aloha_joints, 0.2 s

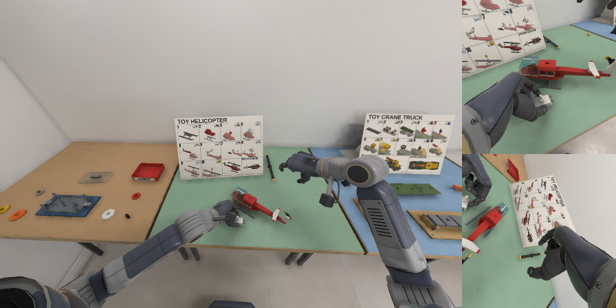R joints 58 48 -54 110 62 -76 -35, 519 -201 172, 41 -2 -91, 54 81 23, 38, tips 15 10 125, 15 83 125, 7 44 74, -10 40 66, -21 39 59. L joints 59 34 -104 115 17 -58 66, 414 -5 21, -1 -50 -86, -100 7 -3, 10, tips 16 -29 124, 15 -64 125, 6 -44 66, -10 -41 59, -22 -41 53. Torso joints 530. Base. Camera 118 4 601, 77 4 -64, 5 -100 0
[1.023, 0.601, -1.813, 2.009, 0.293, -1.018, 1.154, 0.11, 0.016, -0.029, 0.124, 0.015, -0.064, 0.125, 0.006, -0.044, 0.066, -0.010, -0.041, 0.059, -0.022, -0.041, 0.053, 1.008, 0.844, -0.950, 1.912, 1.077, -1.329, -0.613, 0.39, 0.015, 0.010, 0.125, 0.015, 0.083, 0.125, 0.007, 0.044, 0.074, -0.010, 0.040, 0.066, -0.021, 0.039, 0.059, 0.530, 0.000, 0.000, 0.000]

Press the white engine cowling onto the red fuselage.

[0.989, 0.616, -1.763, 2.034, 0.324, -1.059, 1.150, 0.00, 0.016, -0.035, 0.123, 0.016, -0.058, 0.124, 0.006, -0.044, 0.066, -0.010, -0.041, 0.059, -0.021, -0.041, 0.052, 1.008, 0.843, -0.950, 1.911, 1.077, -1.329, -0.613, 0.39, 0.015, 0.011, 0.124, 0.015, 0.083, 0.125, 0.007, 0.044, 0.074, -0.010, 0.040, 0.066, -0.021, 0.039, 0.059, 0.530, 0.000, 0.000, 0.000]
